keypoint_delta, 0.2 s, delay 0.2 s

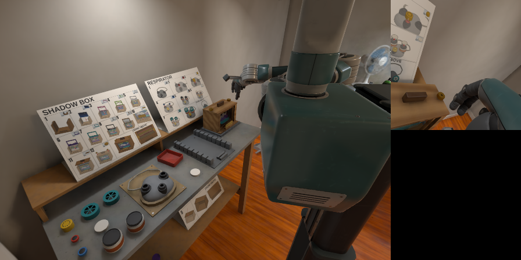R 209 347 994, -2 94 35, -5 -35 94, 45, tips 15 17 124, 24 77 126, 6 77 125, -10 40 66, -21 39 60. Base. Camera 1447, -2 50 87, 100 4 0

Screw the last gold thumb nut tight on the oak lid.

done
